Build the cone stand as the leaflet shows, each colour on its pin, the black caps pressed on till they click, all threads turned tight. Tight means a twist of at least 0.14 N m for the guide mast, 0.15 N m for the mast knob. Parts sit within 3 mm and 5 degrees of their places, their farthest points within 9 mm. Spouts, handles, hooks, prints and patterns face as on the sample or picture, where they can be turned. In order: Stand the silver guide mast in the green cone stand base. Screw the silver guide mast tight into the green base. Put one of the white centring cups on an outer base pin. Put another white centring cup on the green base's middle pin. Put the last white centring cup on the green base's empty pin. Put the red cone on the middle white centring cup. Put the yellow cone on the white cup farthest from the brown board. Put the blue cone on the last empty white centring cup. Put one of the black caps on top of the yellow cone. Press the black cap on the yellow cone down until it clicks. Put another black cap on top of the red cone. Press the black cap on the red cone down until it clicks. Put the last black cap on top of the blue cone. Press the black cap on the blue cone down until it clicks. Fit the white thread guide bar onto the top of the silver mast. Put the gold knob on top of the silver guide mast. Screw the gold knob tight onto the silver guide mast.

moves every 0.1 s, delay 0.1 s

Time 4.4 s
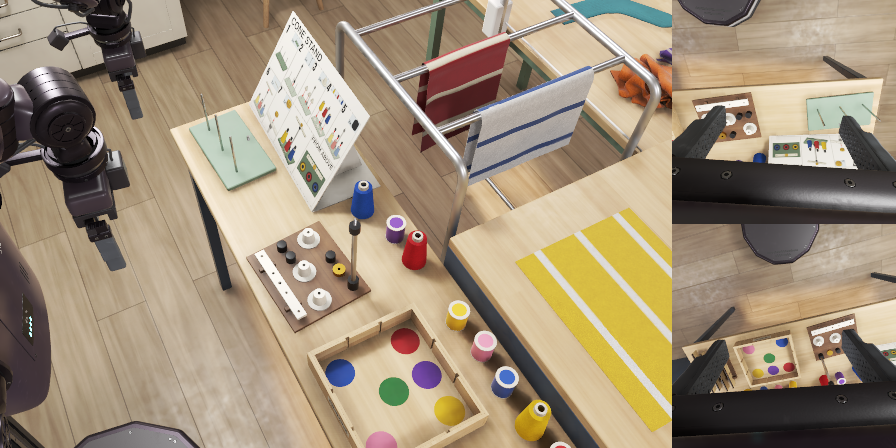C554 R421683381500600500468500595110e409616300 L400720486500600500468500595110e328639468

hold
hold
B502500501
B509501505
B520502512
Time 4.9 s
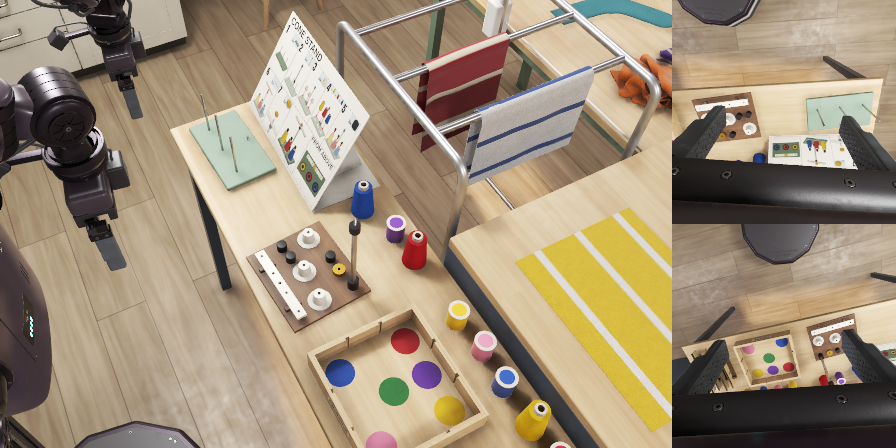C554 R421682382500600500467500594110e410616301 L400720486500600500467500594110e328639468

B531503518
B539504523
L506501502 B544505526
B547505527
B546505527
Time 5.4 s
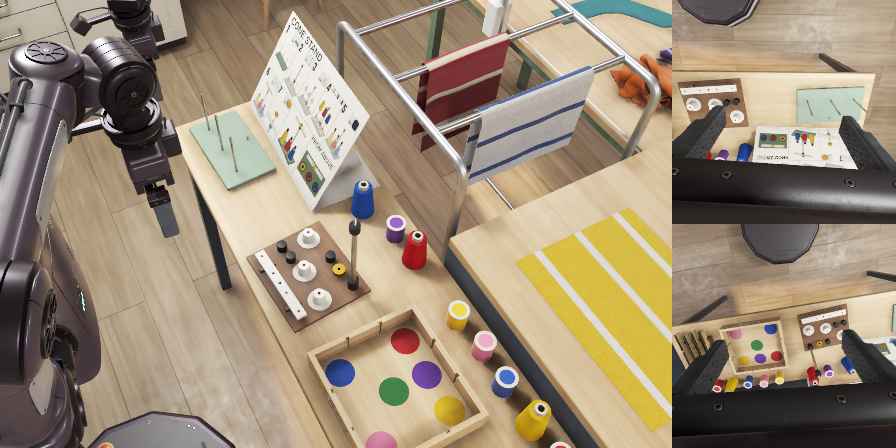C554 R440683398500600500459500591110e435616316 L409721500500600500459500591110e338639475

B542504525
B536504522
B528503517
B518502511
B508501504
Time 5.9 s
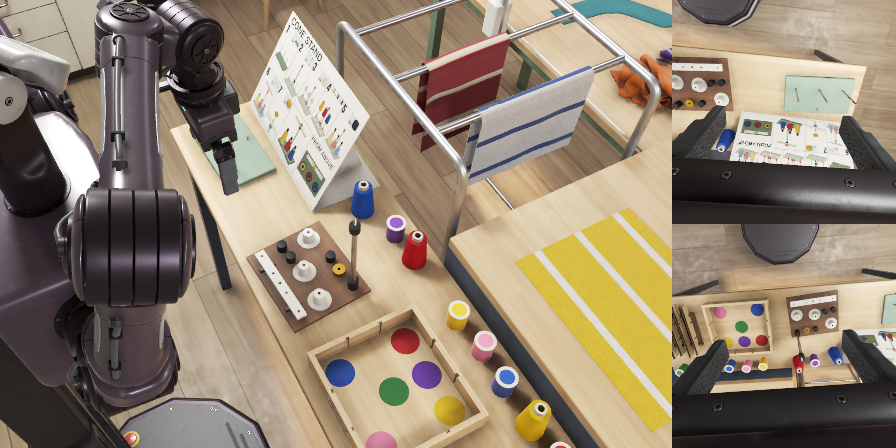C554 R453683412500600500452500588110e454616329 L414720512500600499452500588110e345639481

hold
hold
hold
hold
hold
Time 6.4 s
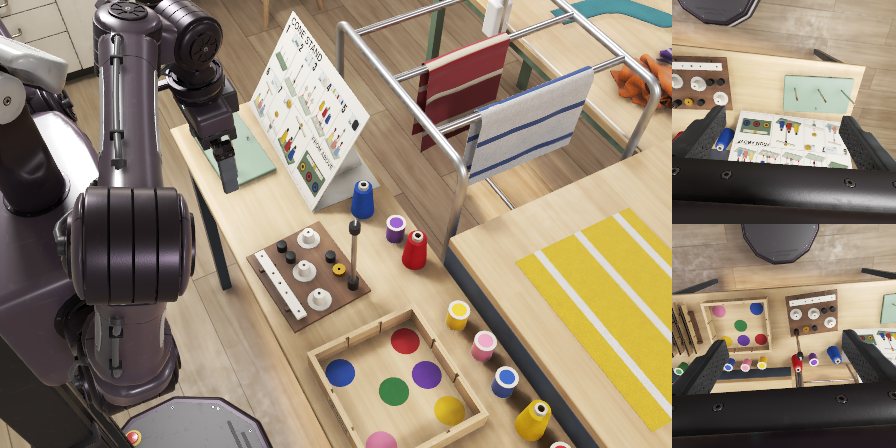C554 R452682411500600500452500588110e454616329 L414720511500600500452500588110e346639481

hold
hold
hold
hold
L499510499503500495460e490507499
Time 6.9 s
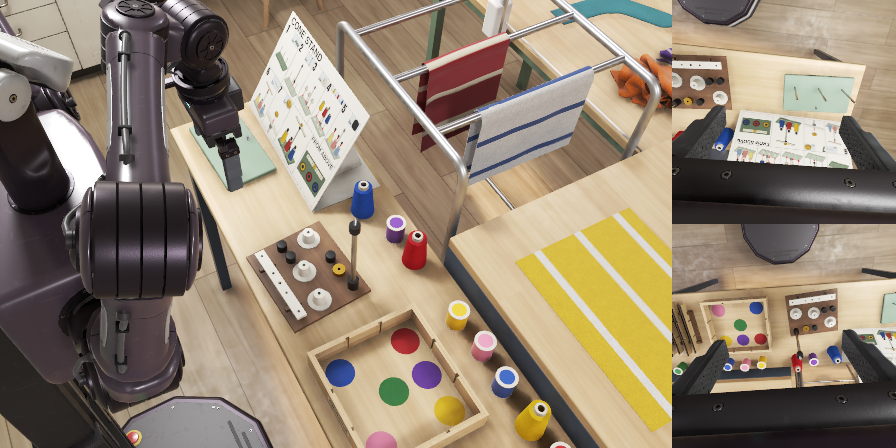C554 R453683412500600500452500588110e454616329 L414720512500600500452500588110e346639481

L502524501507501490460e476518499
R500500500 L504536501510502485460e466529498
L506543501512502481500e463530492
L512547497512503478500e469526490
L520550490513504477460e480521495
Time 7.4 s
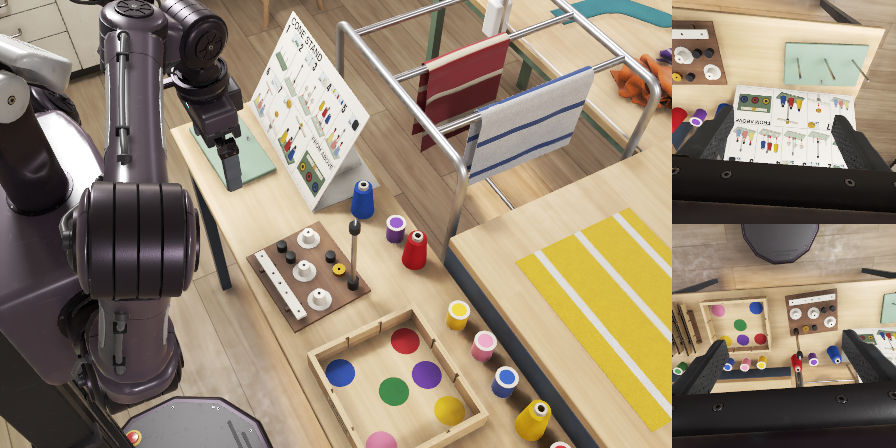C554 R453683413500600500452500588110e454616330 L418741513529594517455498589080e329652478

L531544481511503482472e497522513
L540532472506503489500
L542520469502503497500
L539508471499503502500
L535501474498502505500
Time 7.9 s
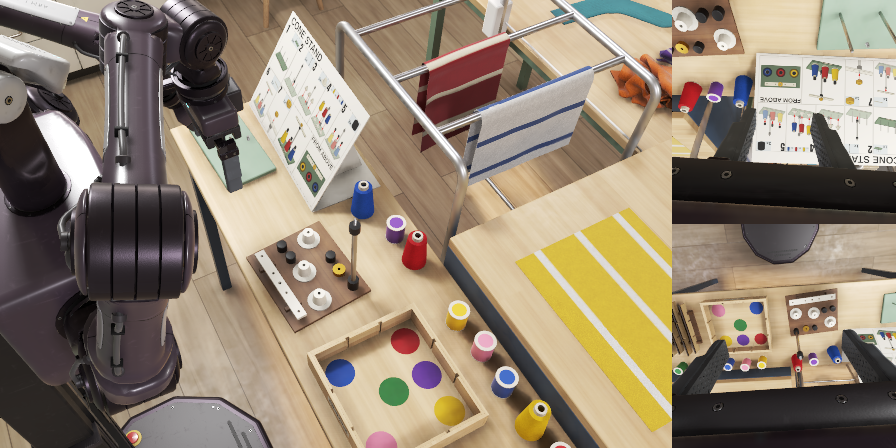C554 R453683412500600500452500588110e454616330 L438757499546586522460497592052e337670494

L526498479498501505500
L517497484498501504500
L512497487499501503500
L511498488499500503500
L512498489499500503500e528525509
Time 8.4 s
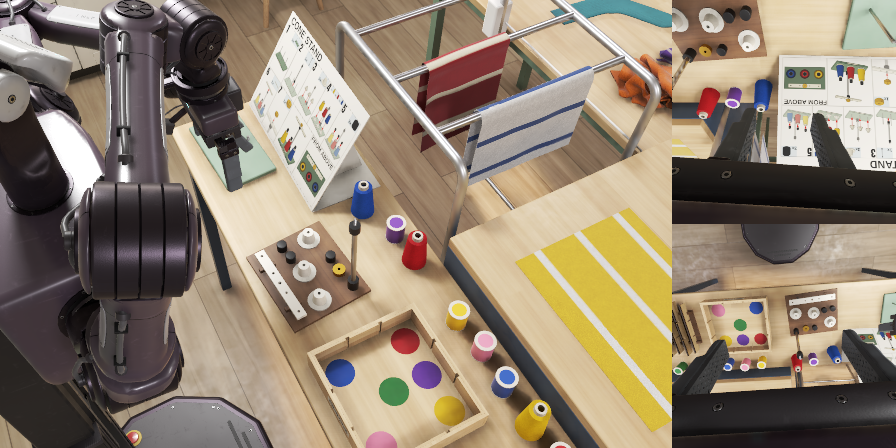C554 R453683412500600500452500588110e454616330 L449756491540590519462498592052e354694505

L513498489499501503500e528514508
L514498488499501503500e528505508
L513498487499501503500e529493507
L514498487499501503500e528486507
L516497486498501503500e531483505
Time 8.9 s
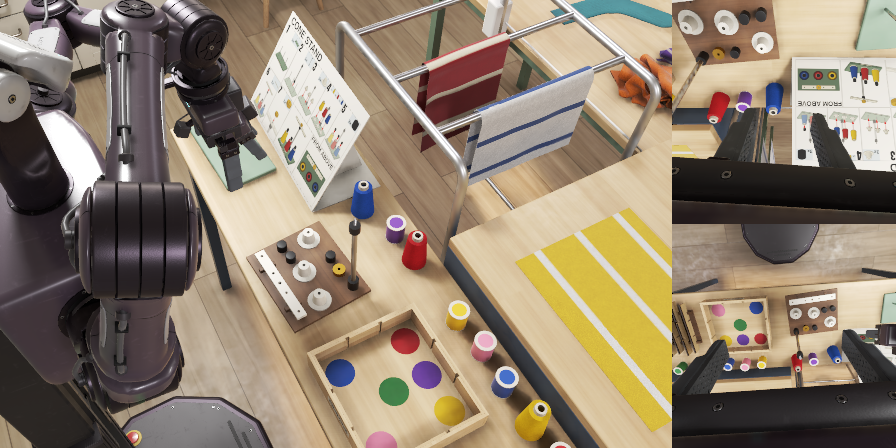C554 R453683412500600500452500588110e454616330 L456755485535592516464498593052e369695509

L517497485498501504500e532484505
L517497486499500504500e533487503
Re502499502 L517497486499500504500e532487500
R499500498e501501502 L525496479498502506500e545482496
Re498501501 L538495468496503508500e564474489
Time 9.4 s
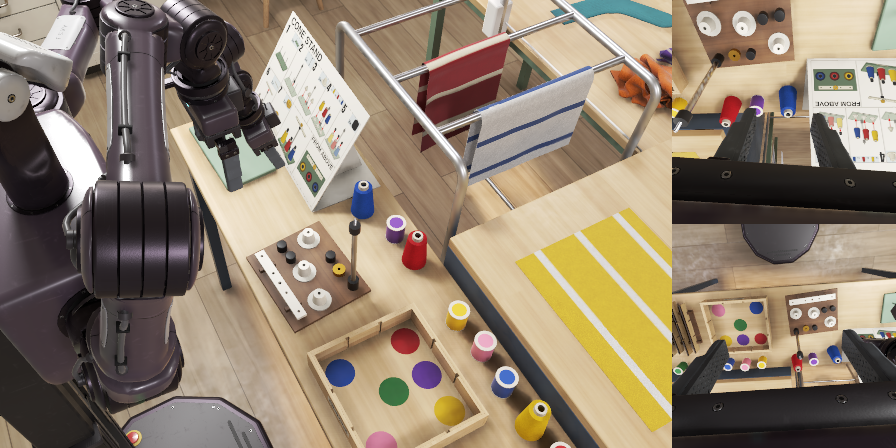C554 R453683412500600500452500588110e455616330 L467754477527596512466498594052e390686510

L546494461495502510500e572466478
L548493460496502511500e570460467
L548494460496503511500e565460457
L547496461496503510500e560465447
L541507467497503508500e551483449
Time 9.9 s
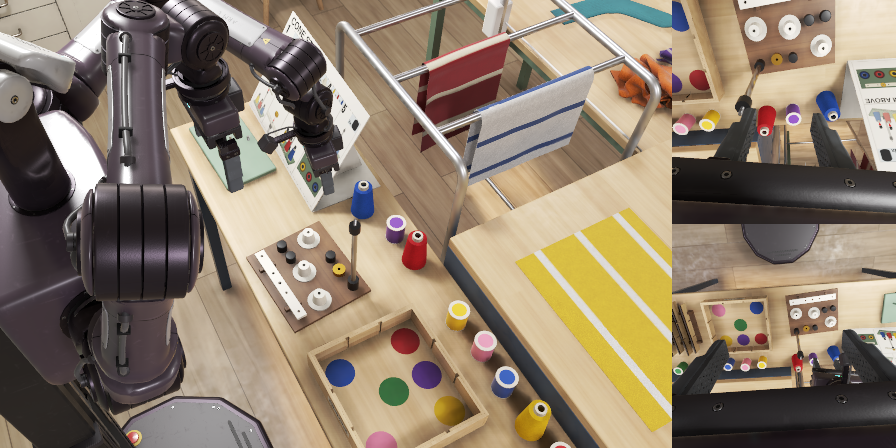C554 R453683412500600500452500588110e454616330 L494752457507600503470499595052e427665490

L531525475498502506500e541507460
L518532485498501504500
L506528494
L499517499
hold
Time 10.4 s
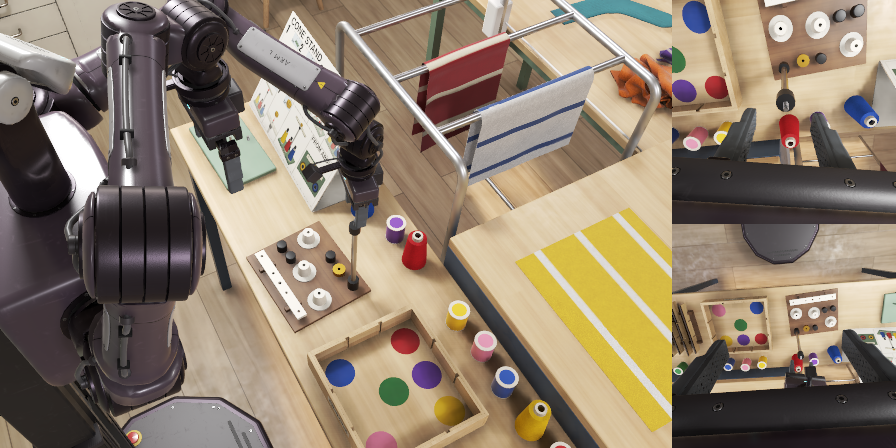C554 R453683412500600500452500588110e454615330 L504765450500600500472499596052e439671478

L497500500
hold
hold
hold
hold
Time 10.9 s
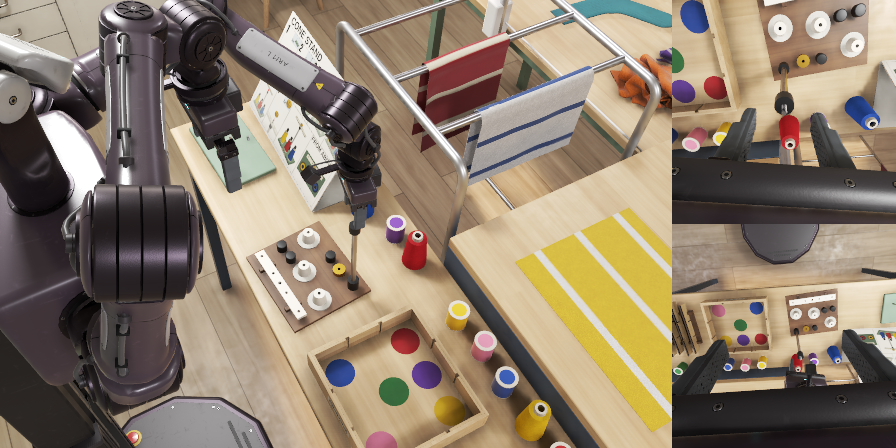C554 R453683412500600500452500588110e454615330 L503765450500600500472500596052e439671478

hold
L498499499
hold
hold
hold
L500509500
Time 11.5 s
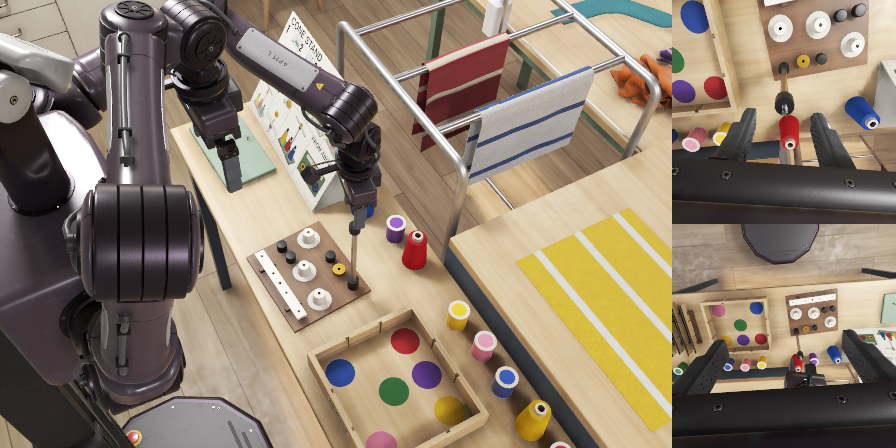C554 R453683412500600500452500588110e454615330 L503765450500600500472500596052e439671478

L500519500
L500527500
L499531500
L498532500e506517495
L499528499
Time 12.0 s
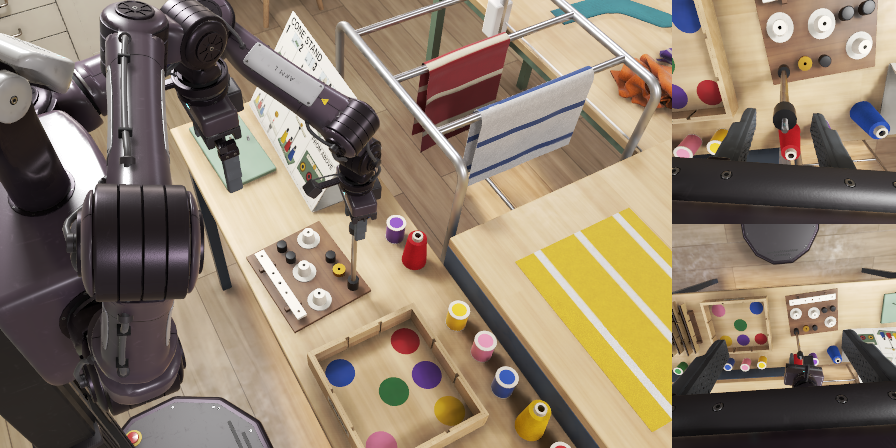C554 R453683412500600500452500588110e454616330 L504778450500600500472500596052e442679477

L499520499
L499513500
L499506500
hold
hold
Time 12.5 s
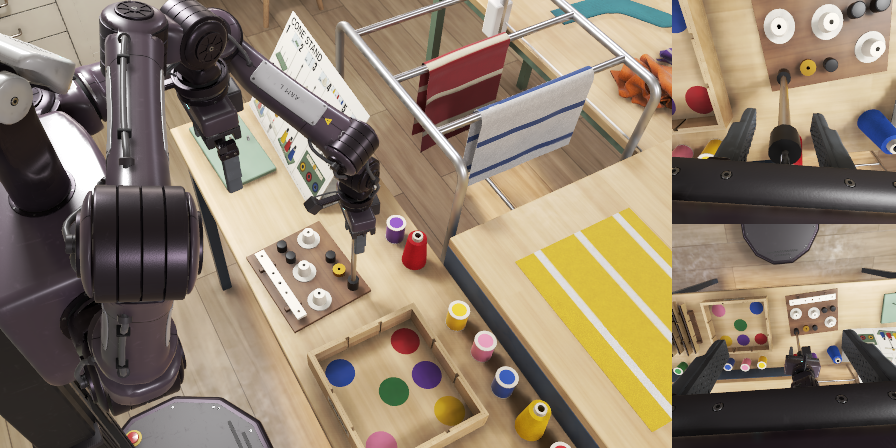C554 R453683412500600500452500588110e454616329 L504787450500600500472500596052e443683476

L499499499500500500461
hold
hold
hold
hold
hold
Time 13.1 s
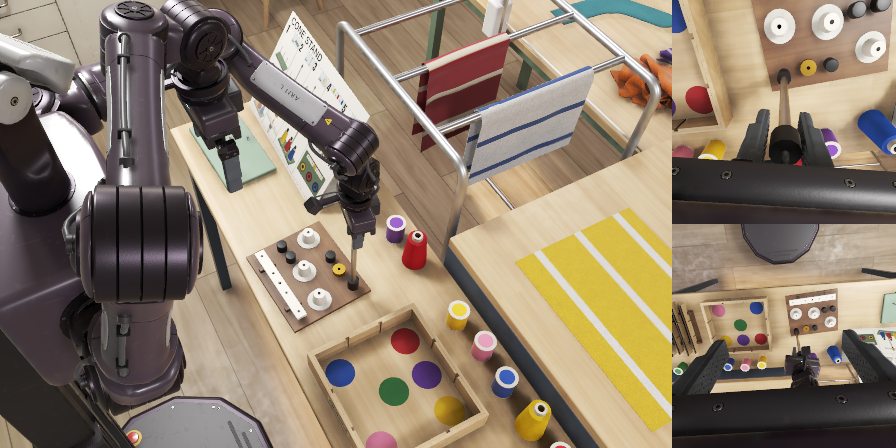C554 R453683412500600500452500588110e454616330 L504787450500600500472500596024e443683476

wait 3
L498499500
hold
L498498500
hold
hold
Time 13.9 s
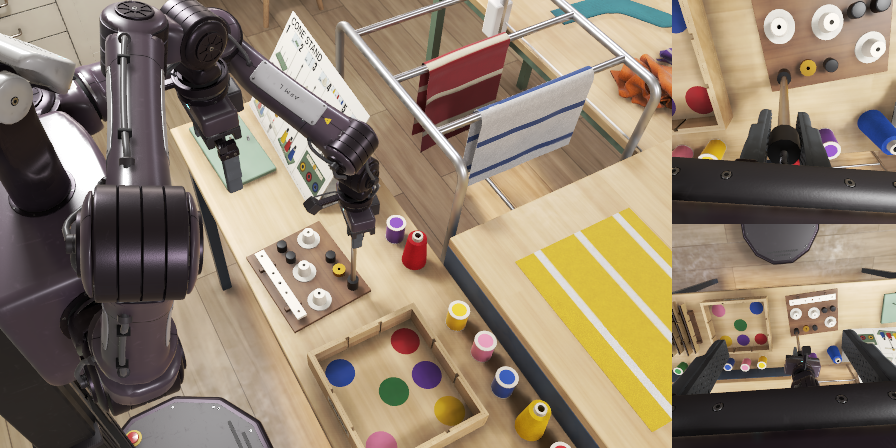C554 R453683412500600500452500588110e454616329 L504786450500600500472500596023e442683477

hold
L499494499
L499489499
L499483500
L498479500
L498475500
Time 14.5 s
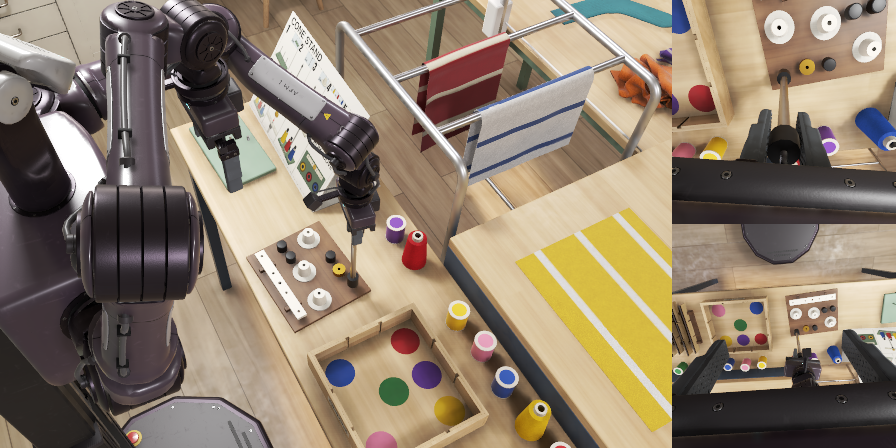C554 R453683412500600500452500588110e454616329 L504781450500600500472500596023e441679478

L497474502500499500500e496484502
L491471514500495500500
L482471528500491500500
L475481541499487500500
L470492550500484500500e468498531
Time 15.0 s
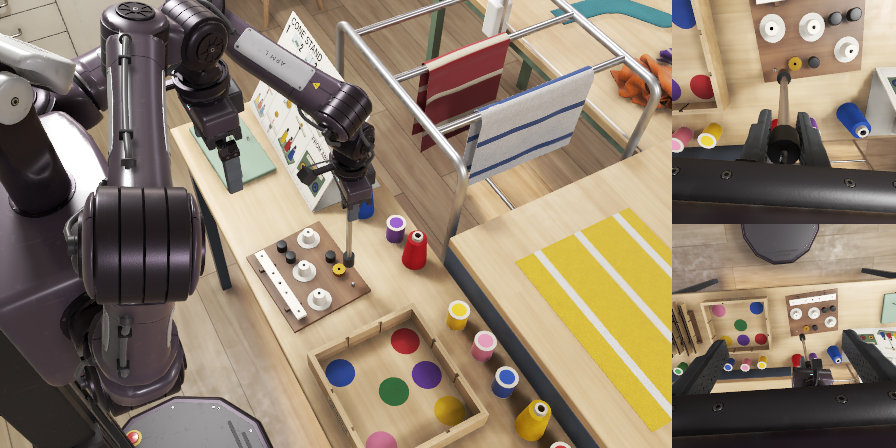C554 R453683412500600500452500588110e454616329 L499767458500600500463500593023e431672488

L468498553500483500500e465498529
L469499551500483500500e466500525
L470498550500483500500e466502522
L469498550500484501500e466502519
L469498550500484501500e467503516
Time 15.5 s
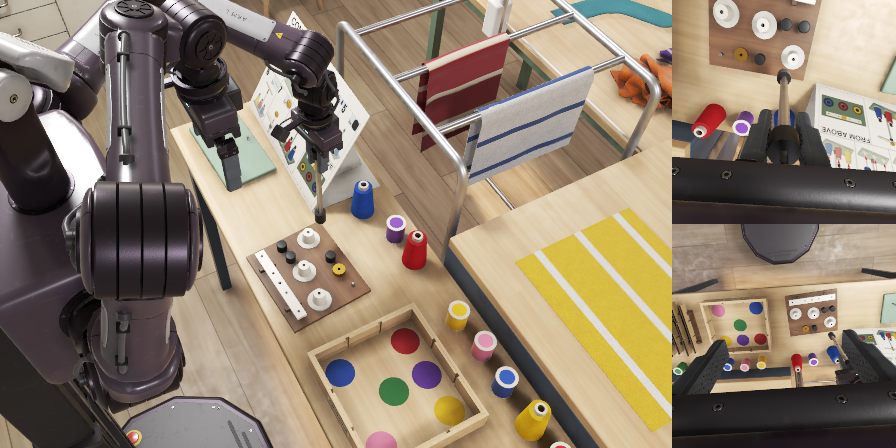C554 R453683412500600500452500588110e454616330 L482766488500600500435501576023e411672502

L470498550501483500500e469503513
L470497550501483500500e472503510
L469497551501483500500e474504508
L470498550500483500500e477503506
L470498550500484500500
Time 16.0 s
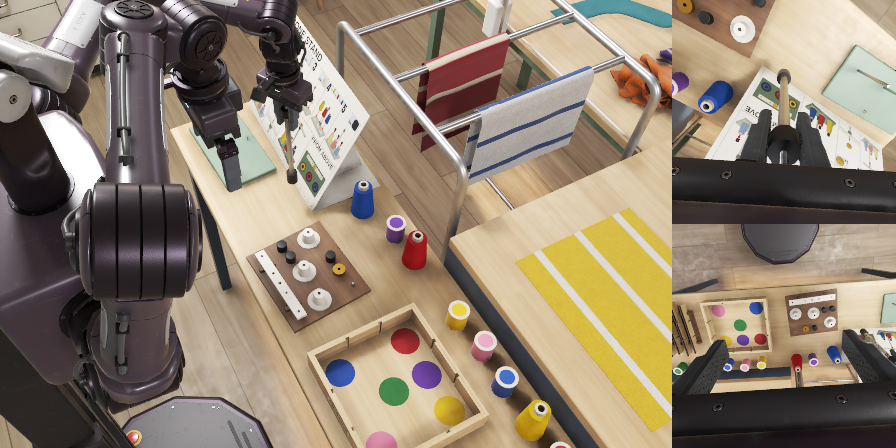C554 R453683412500600500452500588110e454616329 L465765517500600500414500551023e393673508

L470497550501484500500
L470498550501483500500
L470501550501483501500
L470505549500483501500
L474512544500484500500e506507500
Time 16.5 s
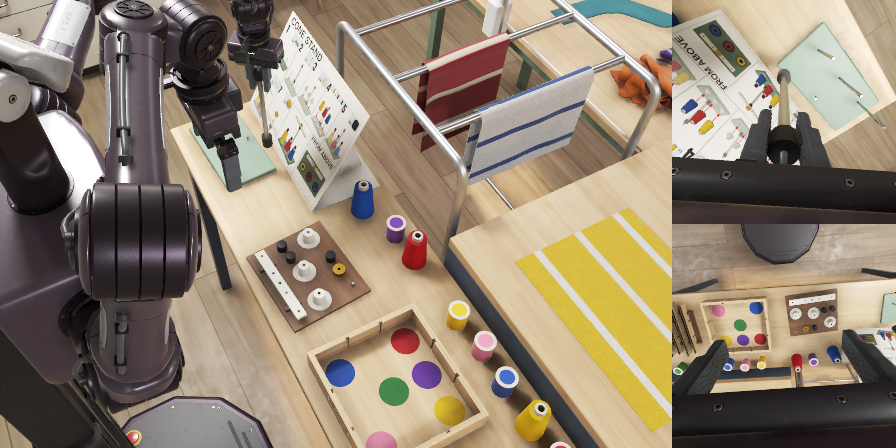C554 R453683412500600500452500588110e454616329 L448766545500600500402500521023e387677509

L478518535501486500500
L487519520501491500500
L495517506501496500500
L499509499
hold
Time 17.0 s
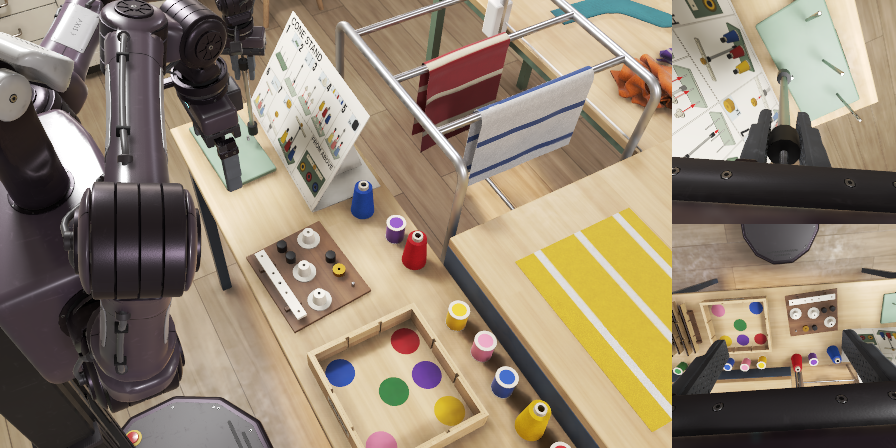C554 R453683413500600500452500588110e454616329 L440776559500600500400500503023e390682509

hold
hold
hold
hold
L500498498
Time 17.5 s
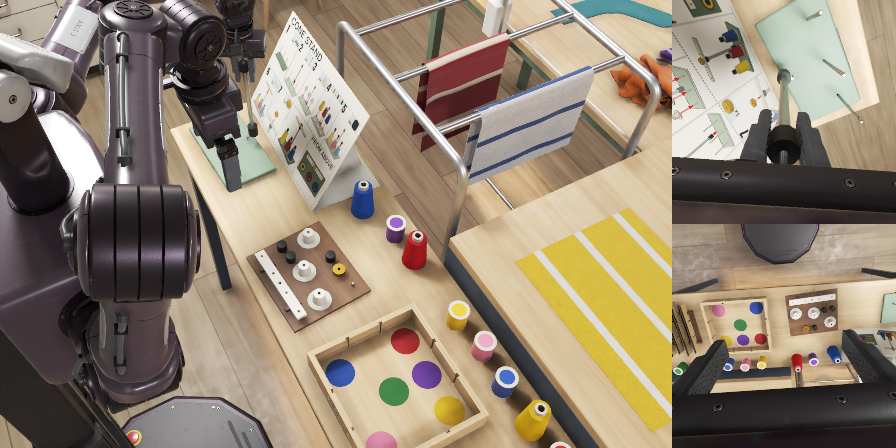C554 R453683412500600500452500588110e454616329 L440776559500600500400500504023e389682509

L500498497
hold
hold
hold
L495500501
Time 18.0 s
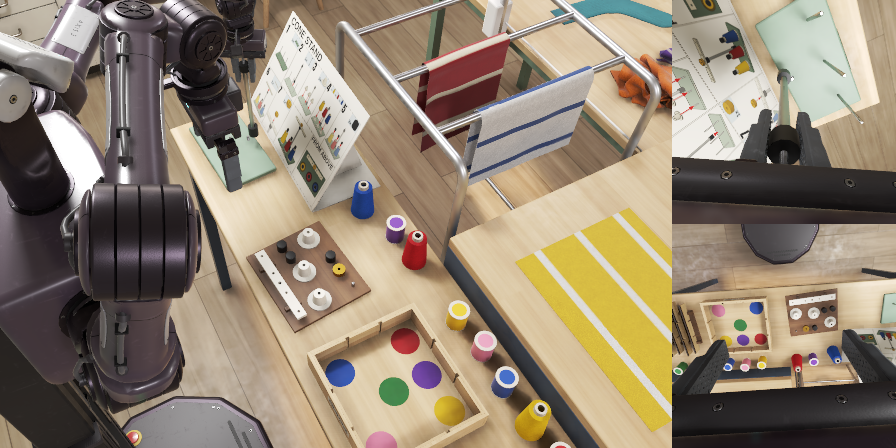C554 R453683412500600500452500588110e454616329 L441776559500600500400500504023e389682509

L490503504
L487504504
L488504504
L493505502e502509501
L497506499e503511501
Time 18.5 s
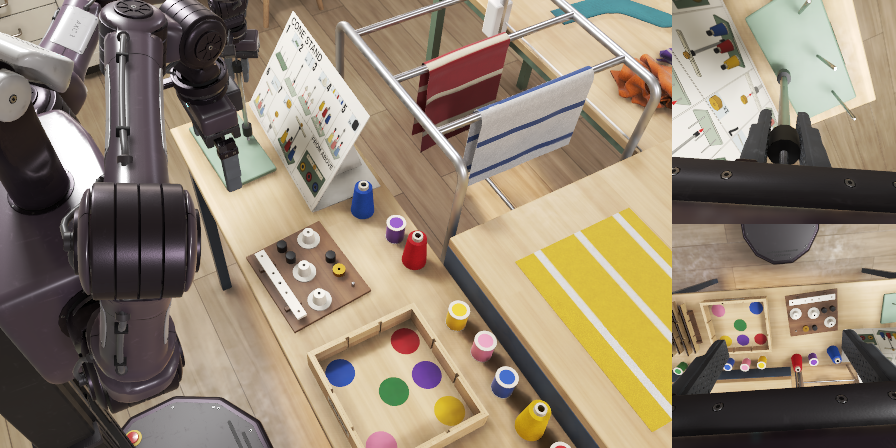C554 R453683412500600500452500588110e454616329 L436779562500600500400500504023e387684510

L499506498
L500506498
L500506498
L499505498
L499502498
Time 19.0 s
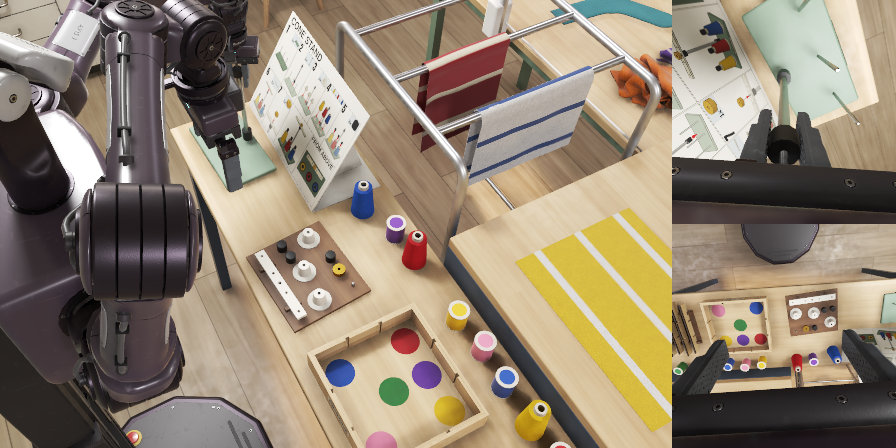C554 R453683412500600500452500588110e454616329 L436783562500600500400500504023e388687510

hold
L499499497
hold
L499499497500503500500
L499499497500523500500
L499499497500544500500
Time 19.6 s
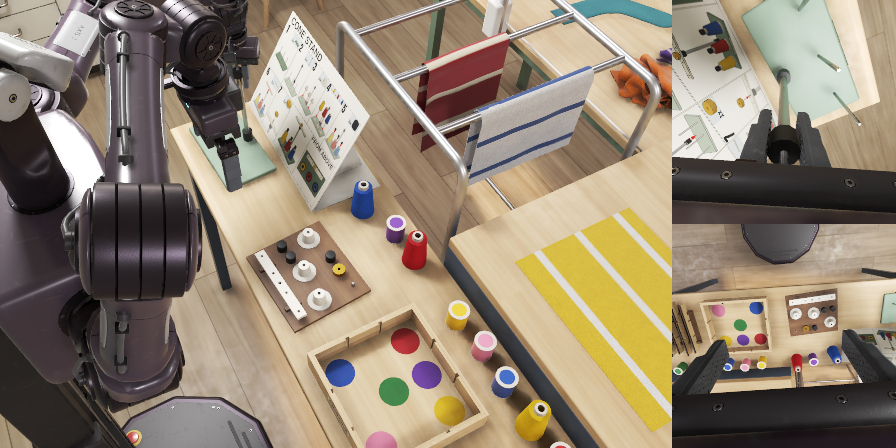C554 R453683412500600500452500588110e454616329 L436783562500600500400500510023e388686510

L498499497500553500500
L498499497500555500500e503502499
L498499498500556500500
L498499498500556500500
L498499498500555500500e504504500
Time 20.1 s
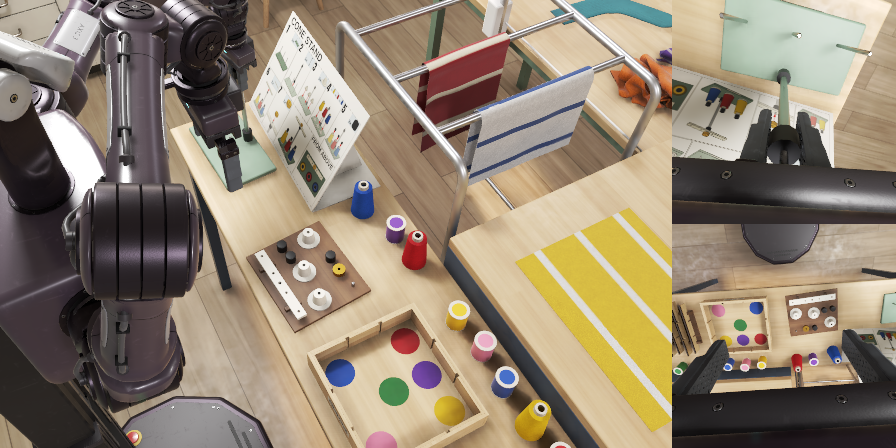C554 R453683412500600500452500588110e454616329 L436783562500600500455500589023e388685510

L498499498500555500500
L498499499500555500500
L498499499500555500500e505503500
L498499499500555500500
L498499499500555500500e505502499
